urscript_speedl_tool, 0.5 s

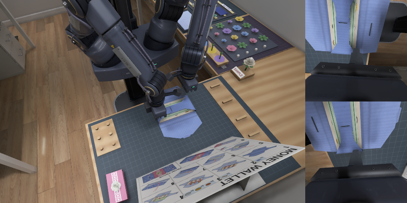R -24 660 372, -1 100 0, 33 0 -95, 0. L 100 652 487, -7 100 -2, -33 0 94, 0. Base. Camera 694, -5 82 56, 100 7 0

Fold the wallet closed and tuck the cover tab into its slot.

speedl(in_tool([0.001, 0.004, 0.028, 0.00, 0.00, 0.01]), a=5) # right
rq_move(255) # right
speedl(in_tool([0.099, 0.174, 0.036, 0.00, -0.13, 0.02]), a=5) # left
rq_move(255) # left
set_base([0.000, 0.000, 0.000])
